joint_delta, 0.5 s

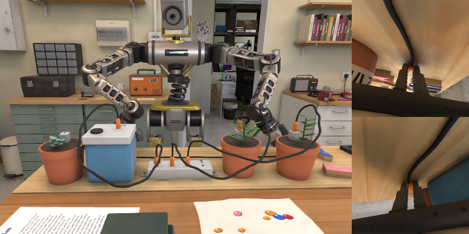R joints 68 34 -98 84 33 -84 -63, 543 -280 856, 41 -53 -74, 79 61 0, 12. L joints 79 43 -115 77 46 -73 -59, 535 417 856, 27 61 -74, -92 40 0, 12. Torso joints 470. Base. Camera 1290 -36 1206, -96 3 -26, 3 100 1

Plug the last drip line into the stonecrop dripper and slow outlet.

R513519517542488460551488 L521514513549481453559488 B500500500
